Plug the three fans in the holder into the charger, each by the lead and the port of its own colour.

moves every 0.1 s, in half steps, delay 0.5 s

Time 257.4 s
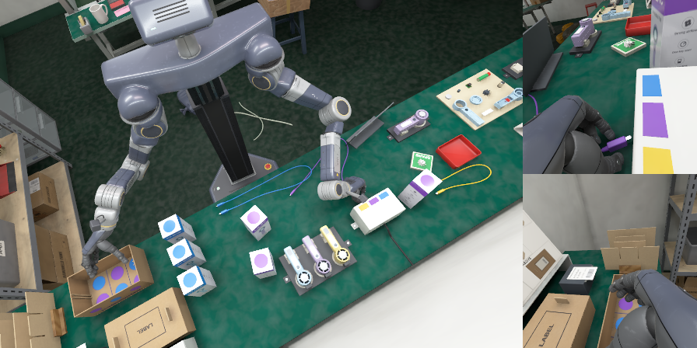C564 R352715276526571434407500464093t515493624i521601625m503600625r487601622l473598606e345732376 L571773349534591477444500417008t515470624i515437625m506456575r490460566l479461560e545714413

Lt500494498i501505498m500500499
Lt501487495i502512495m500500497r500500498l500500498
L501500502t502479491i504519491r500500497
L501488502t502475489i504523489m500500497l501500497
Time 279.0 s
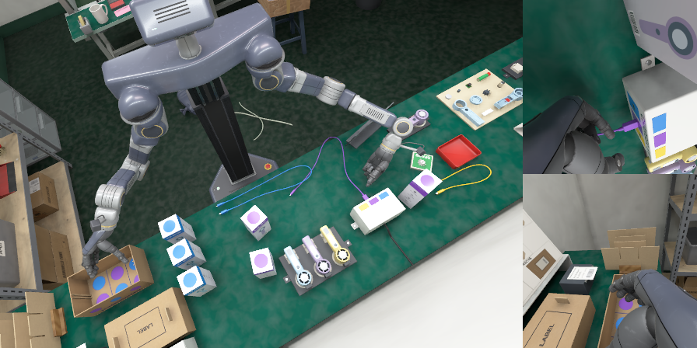C564 R352715276526571434407500463093t515493624i521601625m503600625r487601622l473598606e345732376 L577756357436510424492400494011t515472625i515435625m507456574r490460566l478460559e544717441

L441494500514520472500
L441494500512520471500e497496520
L441496500509522470500e499494519
L441496500509522470500e498496513
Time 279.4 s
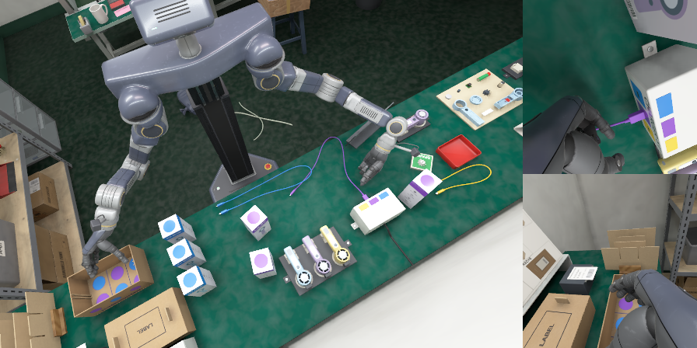C564 R352715277526571434407500464093t515493624i521601625m503600625r487601622l473598606e345732376 L569756358432523431479403488012t515472625i515435625m507456574r490460566l479461560e542717445

L443496499507522471500e499496510
L443498499504522470500e499496507
L444500501504524470500
L445500503503524471500
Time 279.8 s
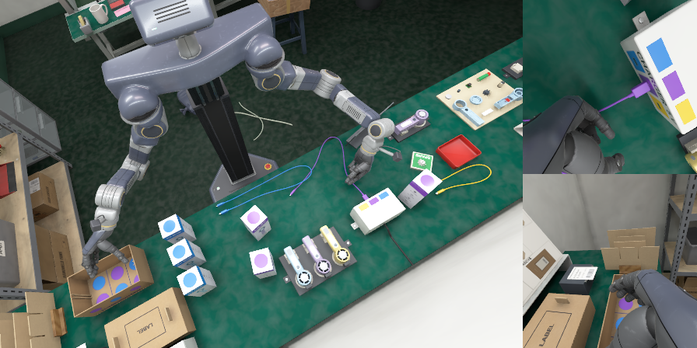C564 R352715276526571434407500463093t515493624i521601625m503600625r487601622l473598606e345732376 L556755359430545445456412483012t515472625i515435625m507456574r490460566l479461560e541717450

L446500502501524472500
L446500502501524472500
L448500501500524470500e509492495
L451502502498526471500e510492497
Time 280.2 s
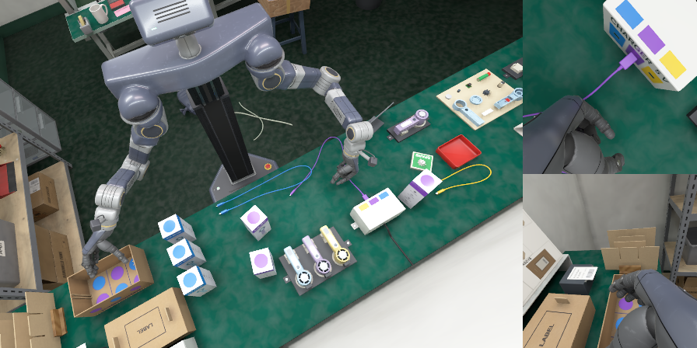C564 R352715276526571434407500464093t515493624i521601625m503600625r487601622l473598606e345732376 L544756359435563459435425489012t515472625i515435625m507456574r490460566l479461560e540716453

L452502503497526474500e507494496
L453502505496526475500
L455504504495526473500
L457504505493528474500
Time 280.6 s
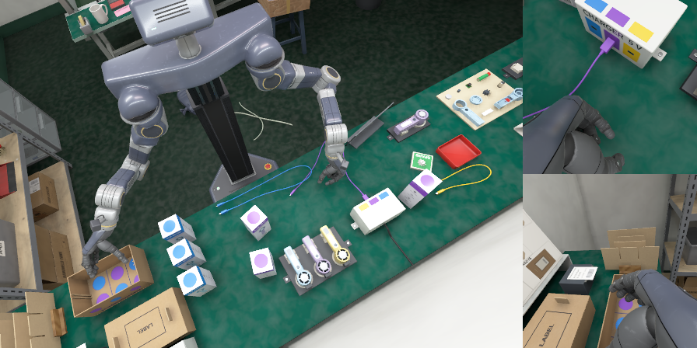C564 R352715277526571434407500464093t515493624i521601625m503600625r487601622l473598606e345732376 L532757360444577471419442502012t515472625i515435625m507456574r490460566l479461560e540716453

L460504506492528477500
L464504508490528478500
L465504507490528478500e508486507
L468504508489528479500e509482509
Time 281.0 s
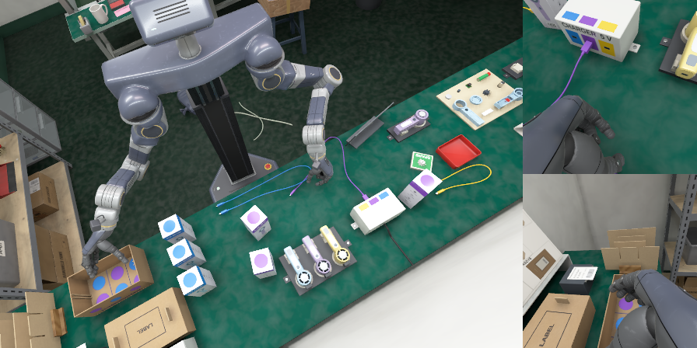C564 R352715276526571434407500463093t515493624i521601625m503600625r487601622l473598606e345732376 L522758361456587479411460520012t515472625i515435625m507456574r490460566l479461560e542714453

L473504508487528480500
L479504507487524484500
L483502507489520488500
L489502506491514491500
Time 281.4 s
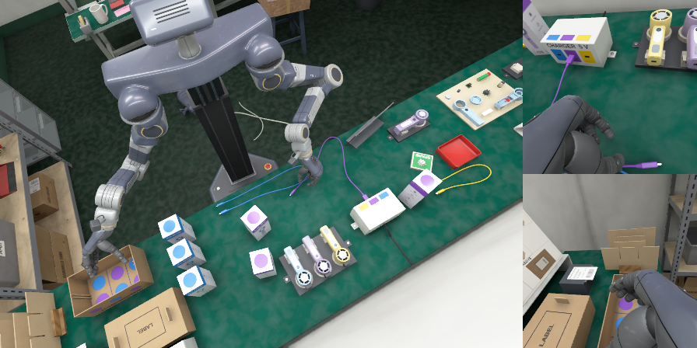C564 R352715276526571434407500463093t515493624i521601625m503600625r487601622l473598606e345732376 L514759362468593481412479542012t515472625i515435625m507456574r490460566l479461560e542713453

L493502504493510495500
L496500502
hold
hold
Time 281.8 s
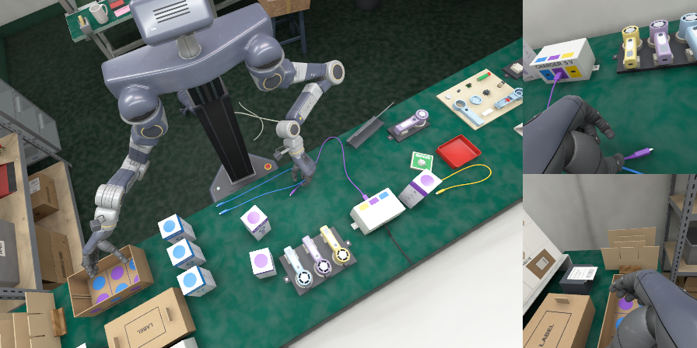C564 R352715276526571434407500463093t515493624i521601625m503600625r487601622l473598606e345732376 L509760363477595477420495560012t515472625i515435625m507456574r490460566l479461560e544710456

hold
hold
L497508499
L493516495
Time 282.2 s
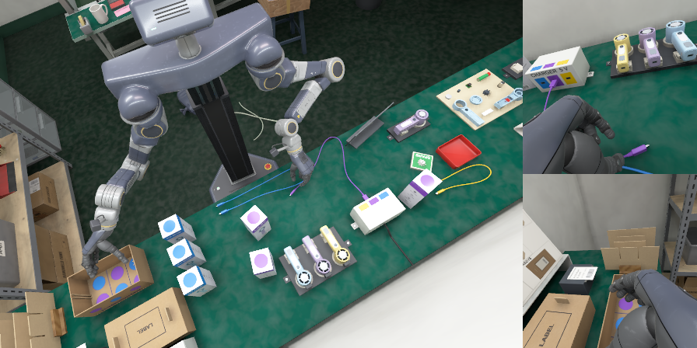C564 R352715276526571434407500463093t515493624i521601625m503600625r487601622l473598606e345732376 L508760363479594475424500565012t515472625i515435625m507456574r490460566l479461560e544708458

L488524491
L485530490
L487534489
L488534491
L490530494
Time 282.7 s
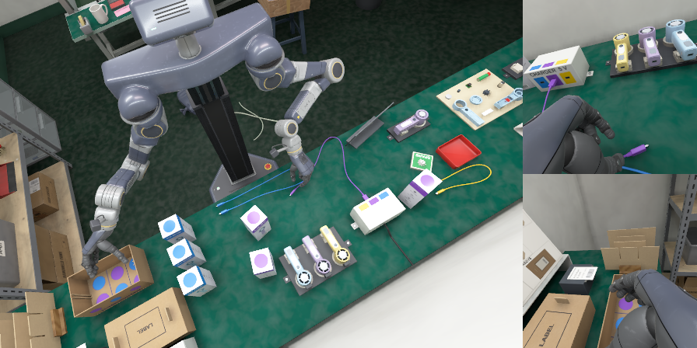C564 R352715277526571434407500463093t515493624i521601625m503600625r487601622l473598606e345732376 L507762363479595475424500565012t515472625i515435625m507456574r490460566l479461560e543708458

L493524495
L495516496
L496510497
L498506501
